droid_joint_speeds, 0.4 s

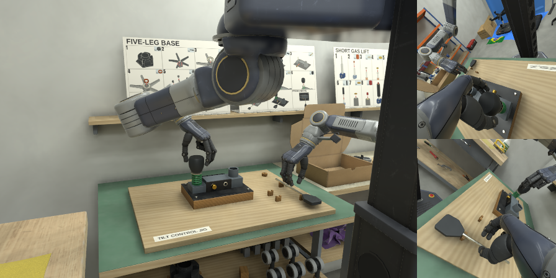R joints 35 52 -71 69 84 -82 -76, 487 -105 71, -1 0 -100, -19 98 0, 21, tips 15 29 124, 23 65 125, 6 65 125, -10 41 66, -21 39 59. L joints 43 73 -75 58 102 -101 -100, 507 248 160, 1 3 -100, 45 89 3, 61, tips 15 -8 125, 24 -85 126, 7 -85 125, -10 -40 62, -21 -39 57. Torso joints 606. Base. Camera -419 366 448, 96 -16 -22, -17 -99 1

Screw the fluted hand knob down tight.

[-0.01, 0.00, 0.00, -0.02, 0.00, 0.00, -0.02, 0.78, 0.000, 0.000, 0.000, 0.000, 0.000, 0.000, 0.000, 0.000, 0.000, 0.000, 0.000, 0.000, 0.000, 0.000, 0.000, 0.56, -0.14, -0.15, 0.99, -0.64, 0.95, 2.31, 0.36, 0.000, 0.000, 0.000, 0.000, 0.000, 0.000, 0.000, 0.000, 0.000, 0.000, -0.001, 0.004, -0.001, 0.000, 0.003, 0.002, 0.000, 0.000, 0.000]
